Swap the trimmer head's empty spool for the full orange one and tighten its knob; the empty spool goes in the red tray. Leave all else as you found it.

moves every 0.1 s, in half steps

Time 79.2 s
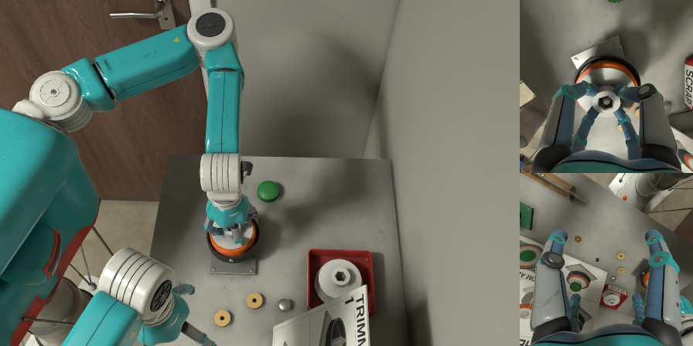C557 R457703309500600500536500593126t500427623i572500623m500572623r428500623e416660251 L476741374500600500594500534032t500523621i523500621m500478622r478500622e470678446

L497508501
L497508501
L497508501
L496506500
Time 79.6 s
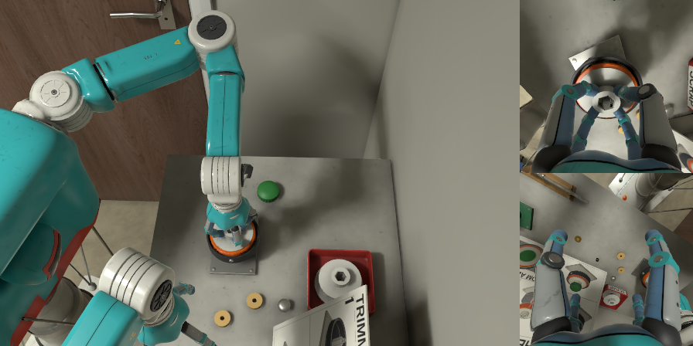C557 R457703309500600500536500593126t500427623i572500623m500572623r428500623e416660251 L476744374500600500594500534032t500523621i523500621m500478622r478500622e470679446

L496502500
L497500501
hold
hold
L497496501
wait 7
L497500501t500481490i473500485m500528484r528500484
Lt500494498i491500497m500509497r509500497
Lt500501500i501500500m500499500r499500500
L497498501t500502500i502500500m500498500r498500500
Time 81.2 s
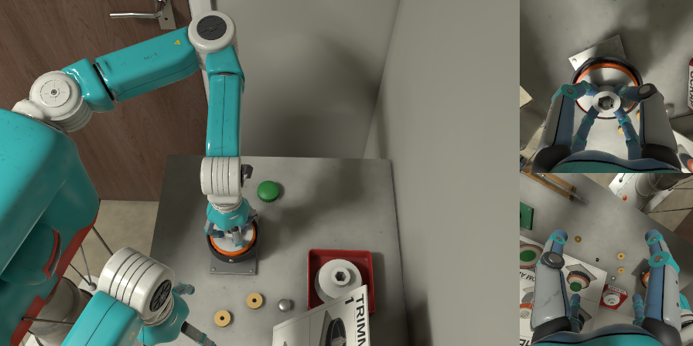C557 R456703309500600500536500593126t500427623i572500623m500572623r428500623e416660251 L476744374500600500594500534033t500524622i524500622m500477622r477500622e470679446

L498478499t500503500i503500500m500497500r497500500
L500454504t500504500i504500500m500495500r496500500
L516440528t500514501i513500501m500486501r486500501
L532444559t500512501
